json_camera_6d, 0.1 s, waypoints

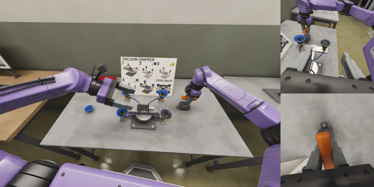R 326 43 640, 1 67 74, -13 73 -67, 28. L -38 20 387, 91 31 27, -5 74 -67, 74. Base. Head 9 48. Camera 600, 0 -67 -74
{"right": {"position": [0.326, 0.043, 0.640], "rotation": [0.991, 0.094, -0.095, -0.133, 0.735, -0.665], "gripper": 0.028}, "left": {"position": [-0.038, 0.020, 0.387], "rotation": [0.403, -0.602, -0.689, -0.053, 0.737, -0.674], "gripper": 0.074}, "base": [0.000, 0.000, 0.000], "head": [0.157, 0.832]}

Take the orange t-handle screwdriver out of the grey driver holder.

{"right": {"position": [0.326, 0.030, 0.626], "rotation": [0.991, 0.099, -0.089, -0.133, 0.728, -0.672], "gripper": 0.000}, "left": {"position": [-0.038, 0.021, 0.387], "rotation": [0.403, -0.602, -0.689, -0.053, 0.737, -0.674], "gripper": 0.074}, "base": [0.000, 0.000, 0.000], "head": [0.150, 0.831]}
